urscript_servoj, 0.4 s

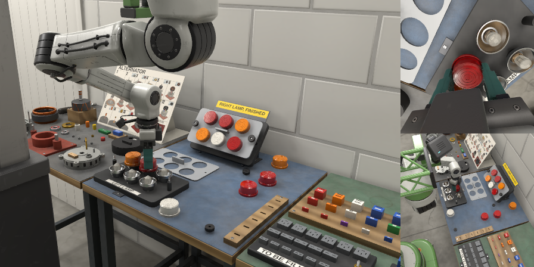R joints -103 82 119 94 -79 -62 48, 572 357 69, 0 0 -100, -70 -71 0, 53. Torso joints 518. Base. Camera -261 -526 613, 73 58 -35, 63 -78 2
servoj([-1.7895, 1.4396, 2.0723, 1.6386, -1.3864, -1.0850, 0.8464])
rq_move(110)
set_torso([0.518])
set_base([0.000, 0.000, 0.0000])

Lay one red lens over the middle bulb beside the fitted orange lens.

servoj([-1.7906, 1.4419, 2.0713, 1.6437, -1.3866, -1.0866, 0.8430])
rq_move(70)
set_base([0.000, 0.000, -0.0002])
